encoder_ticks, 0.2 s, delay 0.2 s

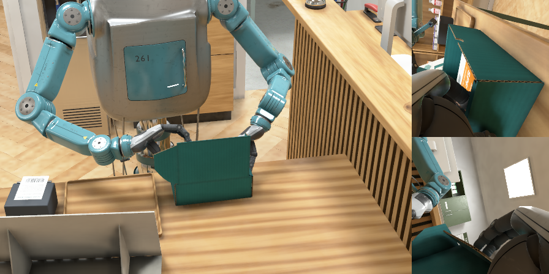R joints 37 34 -53 90 -23 36 37, 490 -8 972, 54 76 -37, -29 58 76, 49, tips 15 16 124, 22 79 126, 4 80 125. L joints 16 39 -23 107 67 -55 -85, 470 189 848, 58 -6 -81, 8 100 -2, 3, tips 14 -34 124, 21 -52 125, 1 -53 125. Torso joints 330. Base. Camera 1937 -327 1913, -83 22 -52, 27 96 -1
2474,2434,1443,3073,1782,2456,2469,49,15,16,124,22,79,126,4,80,125,2229,2490,1790,3265,2813,1421,1081,3,14,-34,124,21,-52,125,1,-53,125,330,0,0,2048

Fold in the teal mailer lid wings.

2436,2417,1463,3074,1832,2390,2508,45,15,16,125,21,77,126,4,77,125,2229,2487,1788,3258,2813,1422,1079,0,21,-64,110,19,-35,116,5,-40,118,329,0,0,2048
